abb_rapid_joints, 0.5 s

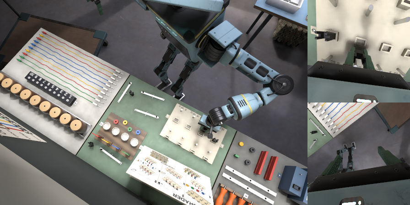R joints 145 67 -84 115 -62 115 -125, 361 -337 383, 0 0 -100, 0 -100 0, 110. L joints 120 109 -118 128 67 -68 44, 289 509 43, 16 7 -98, 34 -94 -1, 24. Torso joints 443. Base. Camera 627 446 1107, -20 -23 -95, -76 66 0
T_ROB_R: MoveAbsJ [144.6,66.8,-84.2,114.9,-61.6,115.3,-124.7], vmax, fine, tool0;
T_ROB_R: g_MoveTo 110.0;
T_ROB_L: MoveAbsJ [119.6,109.4,-117.6,128.1,67.3,-68.0,43.7], vmax, fine, tool0;
T_ROB_L: g_MoveTo 23.7;
Set_torso [442.6];
Set_base [0.0,0.0,0.0];

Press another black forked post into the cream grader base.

T_ROB_L: MoveAbsJ [118.0,110.9,-120.8,129.8,61.1,-63.2,46.4], vmax, fine, tool0;
T_ROB_L: g_MoveTo 0.5;
